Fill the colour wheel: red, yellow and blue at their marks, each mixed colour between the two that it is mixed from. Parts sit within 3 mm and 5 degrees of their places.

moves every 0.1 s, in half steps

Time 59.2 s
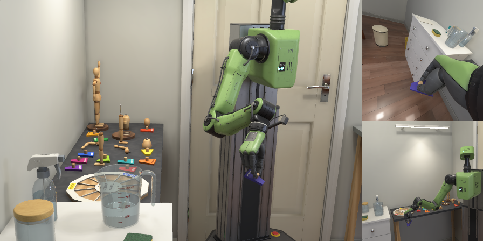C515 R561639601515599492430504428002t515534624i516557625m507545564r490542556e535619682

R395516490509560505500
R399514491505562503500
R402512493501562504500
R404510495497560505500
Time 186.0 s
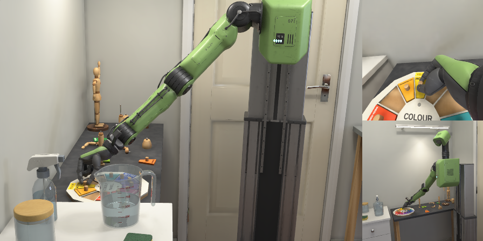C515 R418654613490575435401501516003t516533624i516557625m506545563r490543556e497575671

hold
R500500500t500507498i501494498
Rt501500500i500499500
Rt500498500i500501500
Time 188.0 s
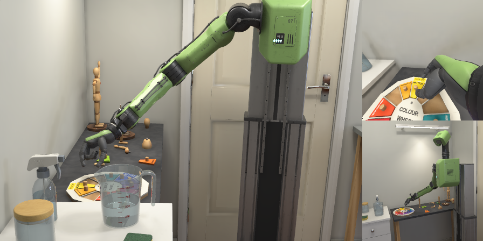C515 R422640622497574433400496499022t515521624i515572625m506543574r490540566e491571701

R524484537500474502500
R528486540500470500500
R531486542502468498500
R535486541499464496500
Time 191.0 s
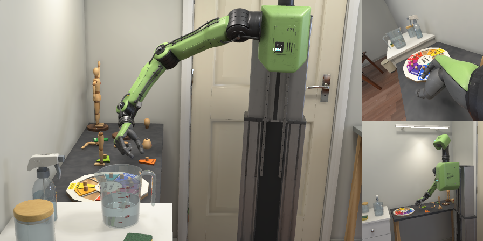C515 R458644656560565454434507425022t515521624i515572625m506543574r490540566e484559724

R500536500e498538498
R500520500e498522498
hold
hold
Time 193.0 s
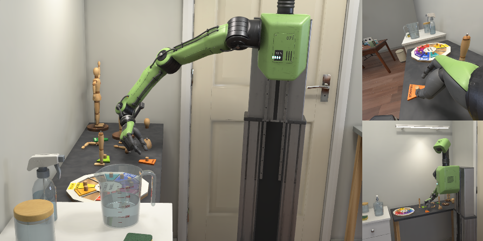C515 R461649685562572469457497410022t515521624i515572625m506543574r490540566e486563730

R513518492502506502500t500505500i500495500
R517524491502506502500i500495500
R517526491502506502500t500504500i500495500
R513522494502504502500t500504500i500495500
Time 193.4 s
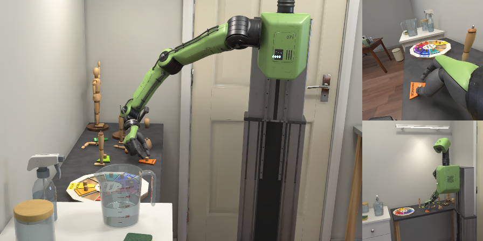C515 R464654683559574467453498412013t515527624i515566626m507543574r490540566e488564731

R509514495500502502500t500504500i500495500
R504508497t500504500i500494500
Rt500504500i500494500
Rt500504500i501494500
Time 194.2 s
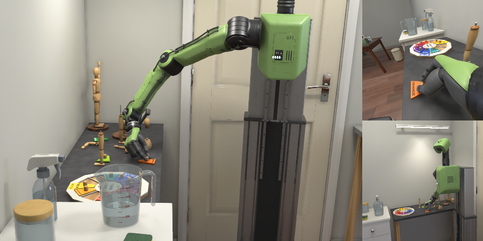C515 R465656683558574467453498412003t515532624i516557625m507543574r490540565e488566732

R498480500499496494500t501514496i502488495
R494460499498492488500m500500497r500500497
R481438497501492480500i501489496m500500497r500500497
R467422497502496473500m500500497
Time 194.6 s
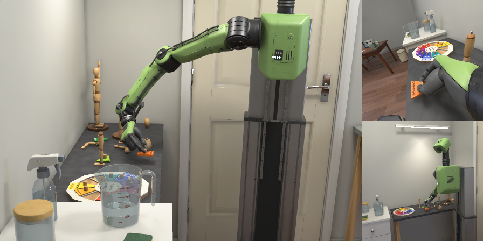C515 R462645683568567470457503410002t515533624i516556625m507543569r490540561e485562729

R457418495505502469500t502512496m500500497r500500497
R452420493509508468500
R452428493512510472500m500500497r500501497
R457436495512510476500
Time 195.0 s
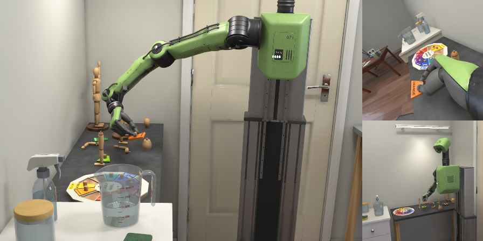C515 R452628681579553470454519413002t515533624i516557625m507544566r490541558e479556723

R467450495511508482500m500500497r500501498
R477466495508506487500
R490484500505504493500
Rm500501498r500501499
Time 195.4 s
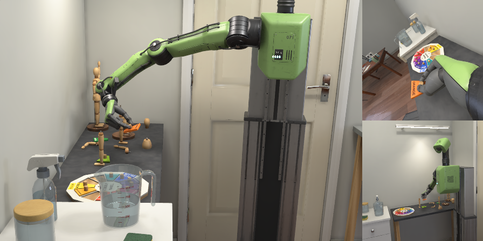C515 R448622681582548469453528416002t515533624i516557625m507544564r490542556e477553719

R500500500
hold
B500500501
B500500508
B500500523
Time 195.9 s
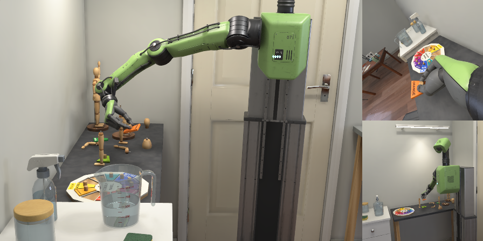C515 R448622679583548471454528416003t515533624i516557625m507545562r490542556e477553719

R502500498 B500500539
R501500494 B500500553
B500500562
R502498498 B500500568
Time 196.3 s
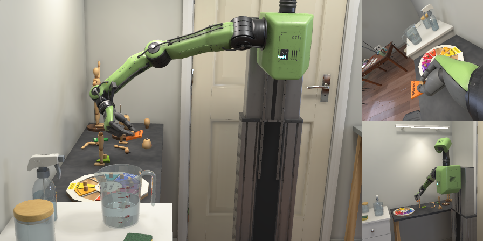C515 R454622653586548485469528409003t515533624i516557625m507545562r490542556e476553700

R502498500 B500500569
B500500567
B500500561
B500500550
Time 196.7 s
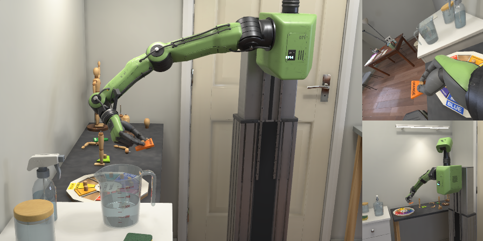C515 R467622626588548502487528405003t515533624i516557625m507545562r490542556e479553675

R500500502 B500500536
B500500521
R499500504
R497500505
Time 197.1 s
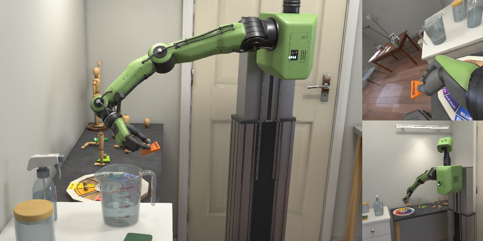C515 R471622619587548507493528404003t515533624i516557625m507545562r490542556e481553666

hold
hold
hold
R495514483501510506500
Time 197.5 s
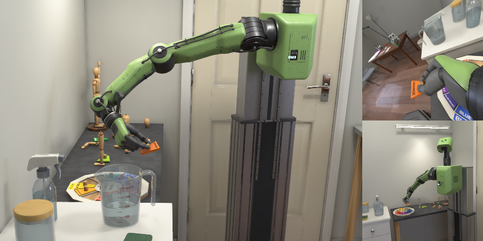C515 R470622619587549506491528404003t515533624i516557625m507545562r490542556e481553667

R487530466502520512500
R478540451500528516500
R468546440501536520500
R464548435501542520500
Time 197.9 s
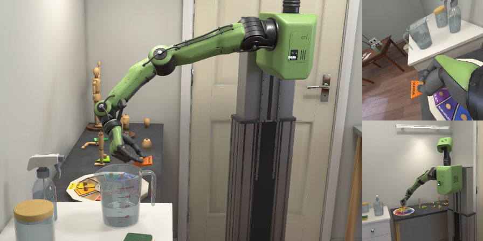C515 R465632607580559487466526410003t515533624i516557625m507545562r490542556e481555667

R460546437501542520500
R459540442501542520500
R455534444501544518500
R454530449499546516500
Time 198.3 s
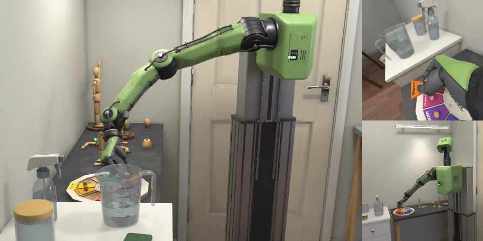C515 R455640594563569464436520426003t515533624i516557625m507545562r490542556e483558666

R454526454499546516500
R455522458499546516500t503512496r500501500
R454518465498546514500
R455512471498546512500
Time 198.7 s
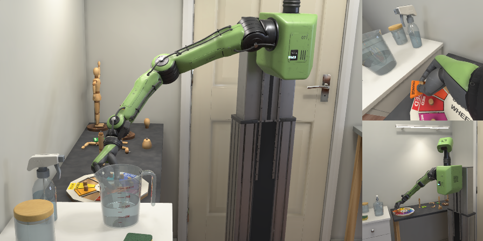C515 R444645585540574446413511452002t517533624i516557625m507545562r490543556e484562666

R458508474498546512500
R461506482498548512500
R462504488498548512500
R465500493498548510500
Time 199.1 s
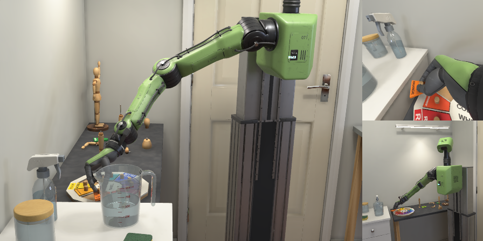C515 R434646580512575435401503485002t517533624i516557625m507545562r490543556e486566664

R467496499498548510500
R473494506498548510500
R477494510497548509500
R482492515497548509500t500512497
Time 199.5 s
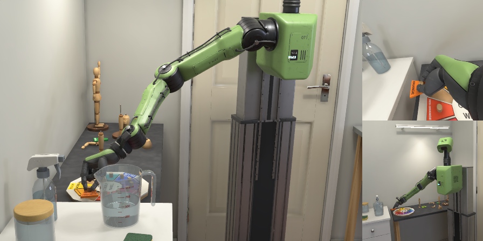C515 R427645582483574435402496521002t517533624i516557625m507545562r490543556e488570662

R489490520497548509500
R493488523499550508500
R498490529499550506500
R509492533499550506500
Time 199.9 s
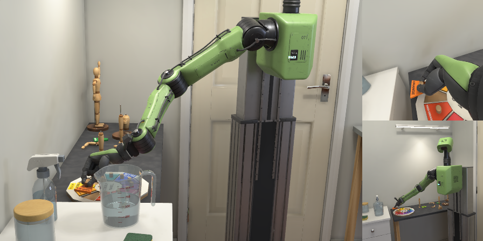C515 R425643588456571445417492556003t516533624i516557625m507545562r490543556e492575659

R516494536499550504500
R520512535500546500500
R521526531501540494500
R515532518499524492500
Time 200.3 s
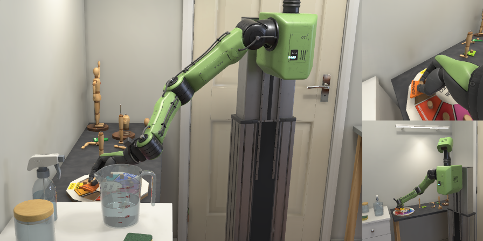C515 R429646595442572462439493579003t516533624i516557625m507545562r490543556e497581654

R507530507499506494500
R501518504499500496500
R500506502
hold
hold
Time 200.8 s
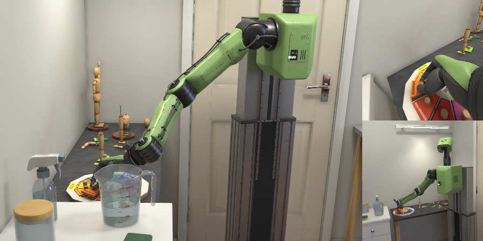C515 R430650596443573462440495580003t516533624i516557625m507545562r490543556e499583652

hold
R498502500502492500500
R496506501502486500500
R496508501502490498500
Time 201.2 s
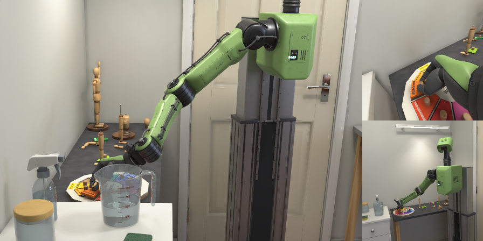C515 R429651596446574459435494576003t516533624i516557625m507545562r490543556e498582654

R498508500
R500510498500498498500
R500510500500500498500
R500508500500500498500
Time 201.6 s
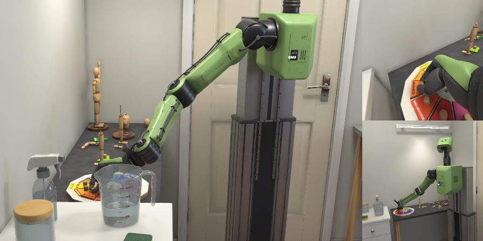C515 R429653596448575459434496575003t516533624i516557625m507545562r490543556e499583653

R500506500500500498500
R500504500
hold
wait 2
Rt500506498i501494498
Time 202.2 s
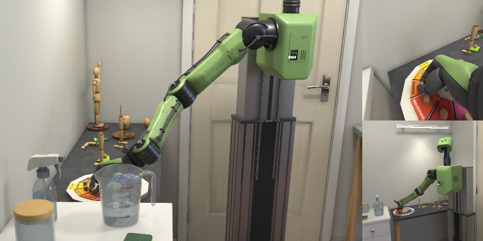C515 R429654596448575459434496575003t516533624i516557625m507545562r490543556e500583653

R500502500t500501500i500499500
R500500500t500498500i500501500
Rt500497500i500503500
R500498500t500496500i500504500
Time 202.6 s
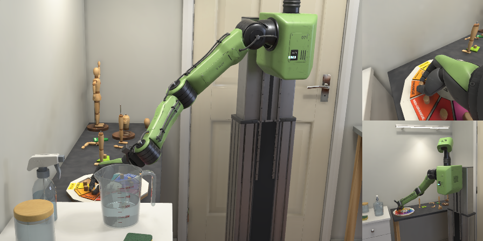C515 R429654596449575459434496575006t516531624i516559625m507545562r490543556e500583653

R500494500t500493500i499509500m500500502r500499502
R500484500501500504500t499491500i499512500m500499507r500499505
R500472498501498506500t499494500m500499505r500499505
R502458488500490510500m500498505r500499505
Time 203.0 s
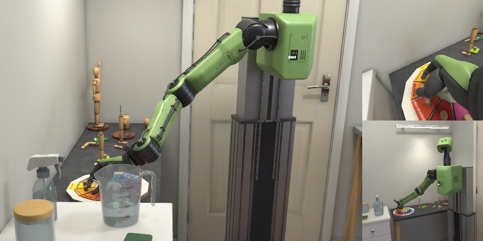C515 R429650595447574459434494575020t515522624i515570625m507544568r490542560e498582654

R508452474502478510500t500499500i500502500m499500506r500499505
R521460454503458506500r500499504
R537474440504440499500m500500502r500499503
R559490434507428495500m500500502
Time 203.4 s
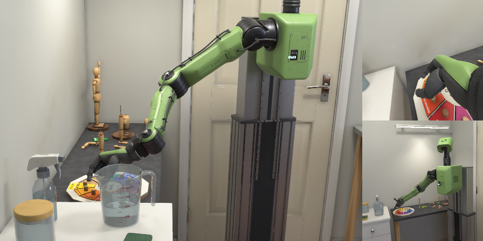C515 R433642586458573446415490552021t515522624i515573625m506543573r490541565e491574660

R577502437511422490500
R595512449510420488500
R605518461510420486500
R612520479510424484500
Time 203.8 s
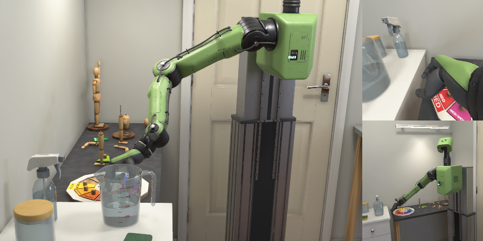C515 R455644574500579439400496495021t515521624i515573625m506543574r490540566e486566665

R616518494510428484500
R617514508509432482500
R615512521507434483500
R612510533507436481500
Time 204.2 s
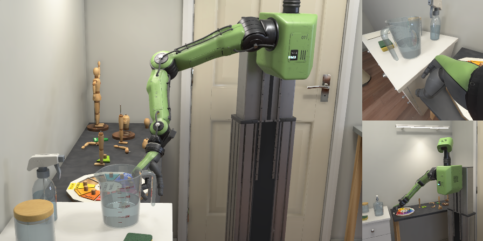C515 R482648576538581455416509446021t515521624i515573625m506543574r490540566e483559666

R610504542507440481500
R605498550507442479500
R600494559505444479500
R590490561505450479500
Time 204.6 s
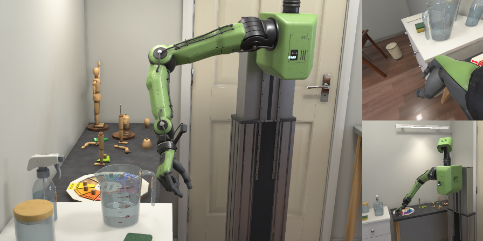C515 R506648587564574482450523416021t515521624i515573625m506543574r490540566e481554666

R580486558503456479500
R558486548501466484500
R536488535502478488500
R519492517501488494500
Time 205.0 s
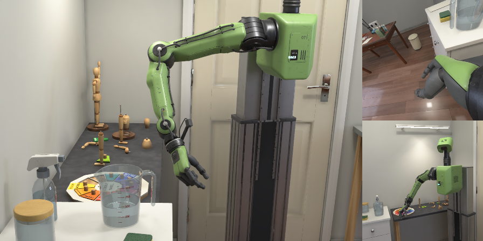C515 R520645599575566501476529407021t515521624i515573625m506543574r490540566e480551666

hold
hold
hold
hold
B500500501
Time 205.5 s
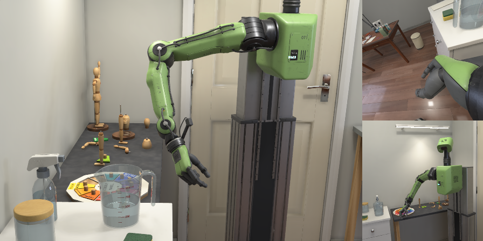C515 R521644599576565503478529407021t515521624i515573625m506543574r490540566e480550665

B500500508
B500500521
B500500537
B500500550
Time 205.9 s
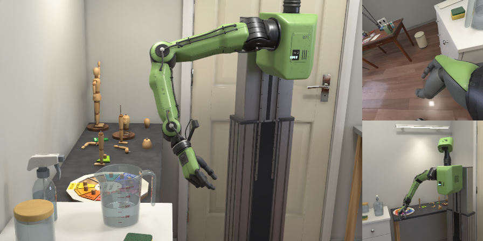C515 R529644594575565508485529405021t515521624i515573625m506543574r490540566e483550659

R504498497 B500500560
B500500567
B500500570
B500500571
